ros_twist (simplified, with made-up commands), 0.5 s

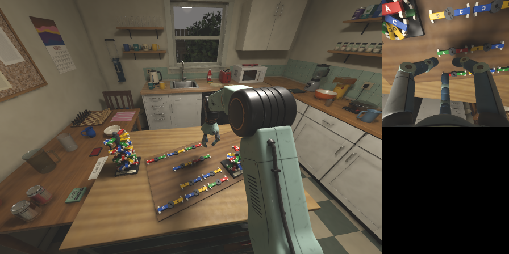R 519 -161 1067, -1 -1 -100, 61 79 -1, 34, tips 0 -25 146, 21 12 146, -22 13 147. Base. Head -25 35. Camera 50 173 1573, 75 -35 -57, -42 -91 0

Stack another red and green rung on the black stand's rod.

twist: {linear: {x: 0.237, y: -0.047, z: -0.133}, angular: {x: 0.00, y: 0.00, z: 1.06}}
gripper: {position: 0.034}
thumb: {thumb_x: 0.000, thumb_y: 0.000, thumb_z: 0.000}
index: {index_x: 0.000, index_y: 0.000, index_z: 0.000}
middle: {middle_x: 0.000, middle_y: 0.000, middle_z: 0.000}
cmd_vel: {linear: {x: 0.000, y: 0.000}, angular: {z: 0.000}}
head: {pan: 0.00, tilt: 0.00}
